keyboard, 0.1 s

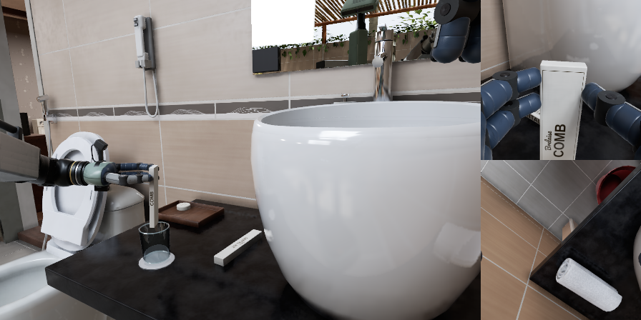R 158 -37 122, 0 100 0, -25 0 97, 126, tips 0 -75 146, 12 74 147, -12 74 147. L -225 158 693, 100 7 0, 0 0 -100, 31, tips 0 25 145, 12 -23 147, -12 -23 146. Camera 382, -1 18 98, 100 3 0

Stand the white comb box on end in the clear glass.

L> d3 f14 j1 x15
